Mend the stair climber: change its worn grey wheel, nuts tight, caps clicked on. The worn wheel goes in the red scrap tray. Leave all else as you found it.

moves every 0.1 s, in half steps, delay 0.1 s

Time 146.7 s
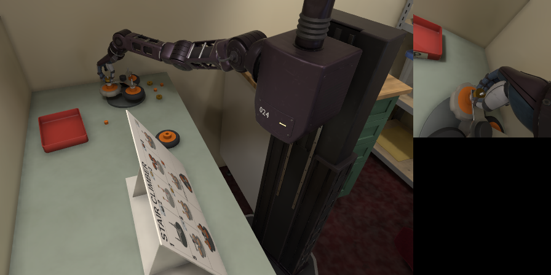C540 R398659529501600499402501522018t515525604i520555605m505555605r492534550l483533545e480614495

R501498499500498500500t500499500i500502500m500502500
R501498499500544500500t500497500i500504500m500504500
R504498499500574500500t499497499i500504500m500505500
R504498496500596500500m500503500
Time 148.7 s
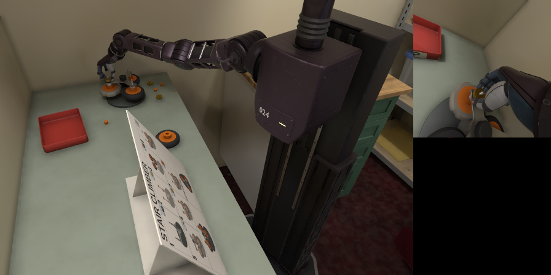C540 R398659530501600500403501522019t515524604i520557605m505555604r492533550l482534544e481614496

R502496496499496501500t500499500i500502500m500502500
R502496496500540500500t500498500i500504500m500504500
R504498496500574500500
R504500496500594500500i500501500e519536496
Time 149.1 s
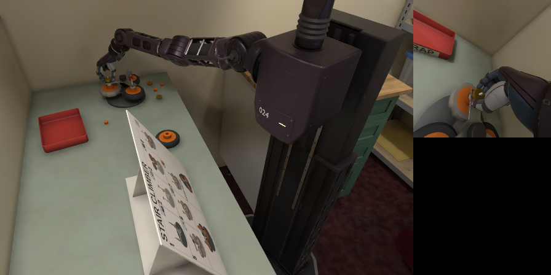C540 R398658530501600500401501515024t515521604i520558605m505557604r492533550l482534545e479612496

R503500494500608500500i500499500
R499498496500612500500t497504500i500496500m501497500r500500505l500499505
R499498496503602500500m501497500
R500498497503588500500i500496500m500496500
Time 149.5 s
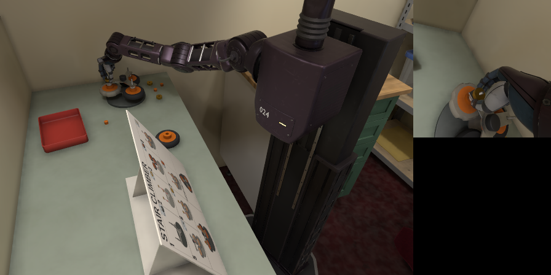C540 R398659530500600499434501575024t515522604i520559605m505558605r492533552l482533547e479617493

R503498497500574500500t500501499i500501500m500501500
R503498497500548500500t503509497i499498499m500498499r500501499l500500499
R503498497500514500500t504518495i499494498m500494498r500500497l501500498
R503500497500468500500t501514496i499495499
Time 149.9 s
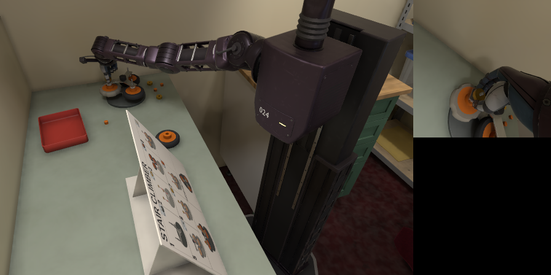C540 R398658530499600500479500598022t512523604i520556605m505557605r492534555l482533550e469613484

R506498500500434500500t500512497i499495499r500500498l501500498e551536540
R506498500500412500500t500514496i499494499m499492497r500500498l500500498
R504498502499394499500t500516495i499493498r500500498l500500498
R503498500500382500500t500518494i499492498m500491497r500500498l500500498
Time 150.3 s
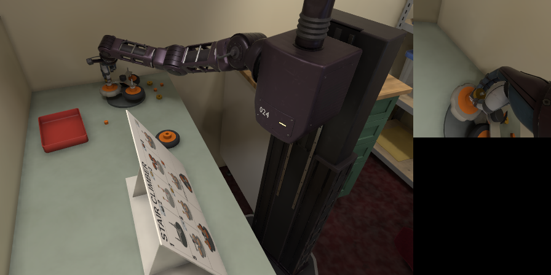C540 R398658529500600499446500584019t514524604i520555605m505556605r492534552l483533547e477618490

R504498502501390501500t499518494r500500498
R503498500500404503500r500500498l500501498
R500498500500420500500t499514496i499494499m500494498l500500499
R500498500500450500500t500505499i500498499m500498499r500500501
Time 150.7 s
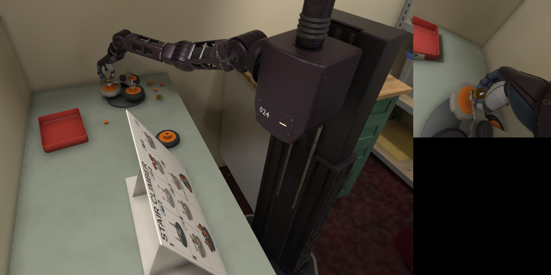C540 R398658529501600500403501526018t514525604i520555605m506556605r492533550l482533545e481615495

R503498500501484501500t500499500i500502500m500501500l500500501
R501498499501530501500t499498500i500504500m500504500l500500501
R504498499500564500500e532548506
R504498496500586500500t499499499m500502500
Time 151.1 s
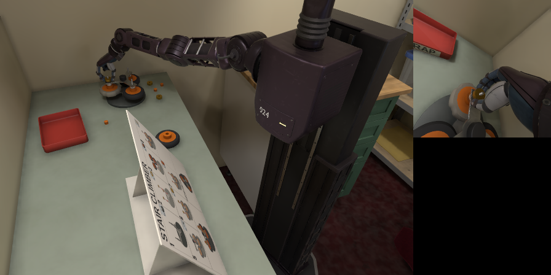C540 R398658530501600500401501512023t515522604i520557605m506557605r492533550l482533545e479612495

R503498494499604501500i500499500
R500500494501614501500t499504500i500496500m500496500r500500505l500500505
R499498496501608501500t499503501m500496501
R500498497500600500500i500499501m500496501
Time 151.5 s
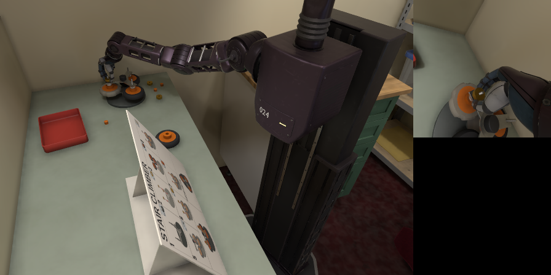C540 R399658530500600499430501571024t513521604i520558605m506558605r492533552l482533547e480619492

R500498497500584500500t500503499i499499500m500499499
R503496497501552499500t501511496i499495498m499495497r499501498l500500498e456460464
R503496497501510499500t503519494i499491497m499491496r500500497
R506498500500464500500t503519494i499491497m500490496l501500498e532522525
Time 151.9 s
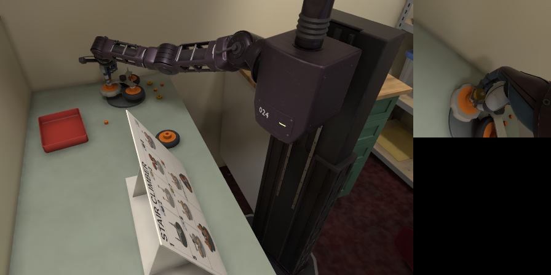C540 R398659529500600500480500598021t512523604i520557605m505557605r492534555l482533550e468613483

R506496500499432501500t503512497i499494499m500495498r500500498l501501498
R506496500499412501500m500495498r500500498
R503498500500394500500t501513496i499493498m500495498r500500498l500500498
R501498499500384500500t500516495i499491498m500494498r500500498l500500498
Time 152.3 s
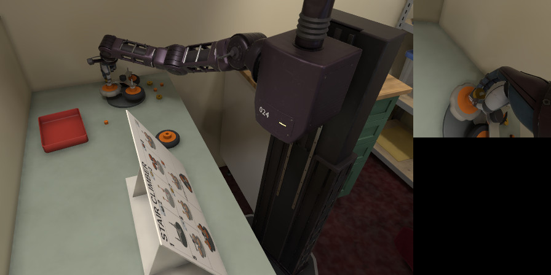C540 R398658529500600499444501583020t514524604i520557605m505556604r492534552l482534547e477617490

R501496499500392503500t499518494i499490497m500493498r500500498
R501496499500406503500r500500498l500500498
R501498499499422501500t499519493i498489497m500491497r500501498
R501496499500452500500l500501498
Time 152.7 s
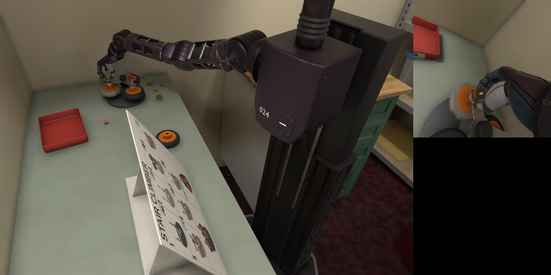C540 R398658530500600500403500525019t514524604i520556605m505555605r492534549l482534545e481615495

R503496497500482500500
hold
Rm500493497r499501499
Rt499519494
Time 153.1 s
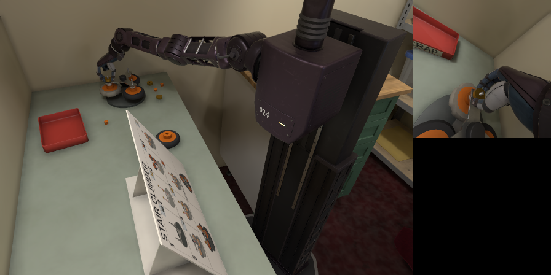C540 R398658530500600500400500504019t514524604i520556605m505555605r492535548l482535543e477610494

Rt499509498i500495499m500496499
Rt500499500i500501500m500501500r501499501
R503498497500524500500t500498500i500502500m500502500
R503498497500558500500t500497500i499504500m500504500
R504498496500586500500i500503500
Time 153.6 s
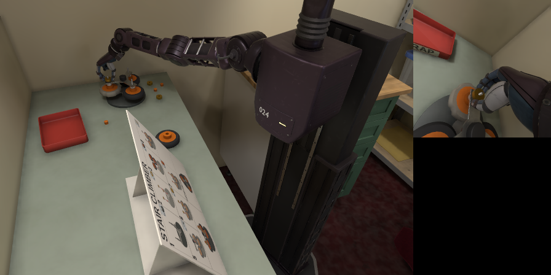C540 R398658530501600500401501514023t514521604i520557605m505556605r492534548l482535543e478611495

R503498494500604500500
R502500493500614500500t499504500i500496500m500497500r499500506l500498506
R499498496501610501500t499505500i500495500m500496500r499500507l500498507
R500498497501596501500i500495500m500496500
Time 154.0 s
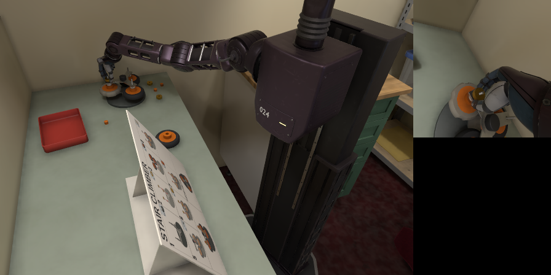C540 R399658530501600499435501576023t513522605i520558606m505557605r492534551l482533546e481617494

R500498497501584501500t500504499i500499499m500500499
R503498497500562500500t503513496i499497498m500497498r500500499l501500499
R503498497500530500500t504521493i499493498m500494497r500500498l501500498
R503498497500486500500t503518495i499494499r500500498
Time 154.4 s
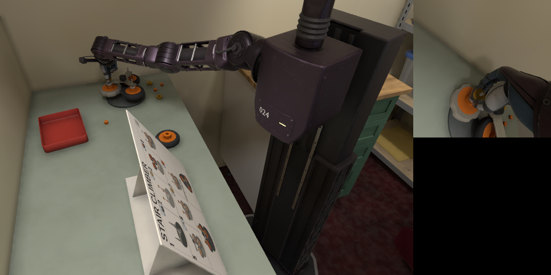C540 R398658529500600500480500598020t513524604i520556605m505556604r492534554l482533549e469613484

R504498499500446500500t502513496i499496499m500494498r500500498l501500498e545534534
R506498500500420500500t502515495i499494498m500493498r500500498
R506498500499402499500t501517494i499493498m500492497r500500498l500500498e556528540
R503498500499384499500t500518494i499492498r500500498l500500498
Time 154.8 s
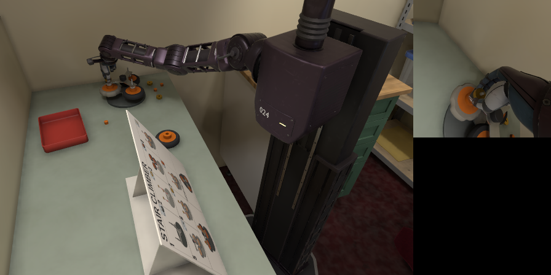C540 R398658529500600500445500584019t515525604i519556605m505556604r492534552l483533547e476617489

R503498500499386501500m500492497r500500498
R503498500500398503500r500500498l500500498
R500498500500410503500t499517494
R500498500500436503500t499508498i500496499m500496499
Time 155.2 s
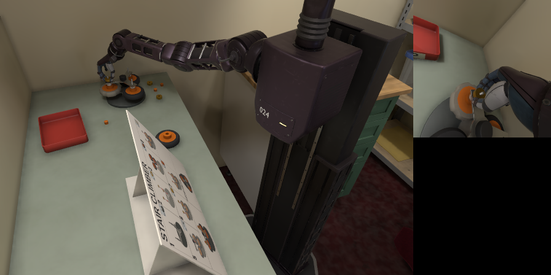C540 R399658530501600500403501525018t515525604i519556605m505556604r492534549l482533544e481616495

R501496499500468503500t499500500i500501500m500501500r500500501l500500501
R501498499500512500500t500498500i500503500m500503500
R503498497500552500500t499498500i500504500m500504500e525542504
R503498497500578500500m500502500
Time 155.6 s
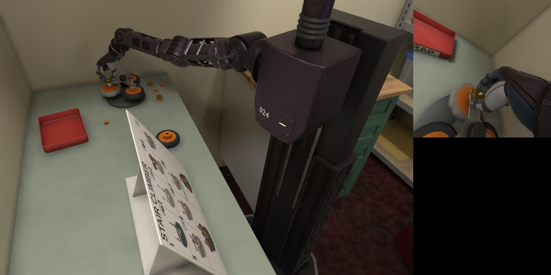C540 R398658530501600500401501514023t516522604i520558605m505557604r492534550l482533545e478611494

R503498494500598500500i500501500
R500500494500614500500t498502500i500499500m500500501r500500505l500500504
R499498496501616501500t498504500i500496500m500497501l500500505
R500498497501606501500r500500504
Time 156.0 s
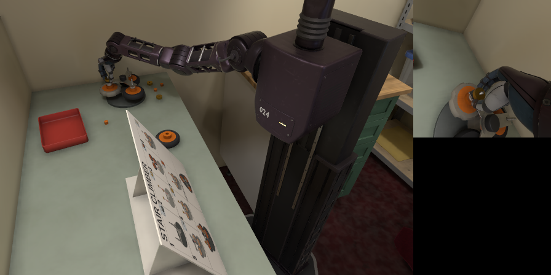C540 R398658530500600499433501574025t514522605i520559605m505559605r492534553l482533547e480619492

R502498496500594500500t499500500i500496500m500495500
R503496497500562500500t500503499i500499500m500499499e446458462
R503496497501522499500t501512497i499496499m500495498r500500499l500500499
R504498499500472500500t502519494i499493498m500491496r500500497l501500498e522516518
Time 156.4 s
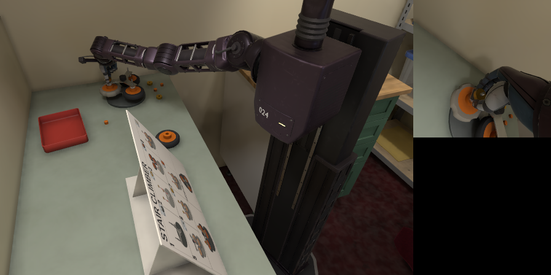C540 R398658530500600500480500598022t512522605i520557605m505557605r492534555l482533550e469613483

R506498500500434500500t502516495i499494498m500493497
R506498500500410500500t502513496r500500498l501500498
R506498500500394500500t501514496m500493498r500500498l500500498
R503498500499384501500t500516495i499492498r500500498l500500498
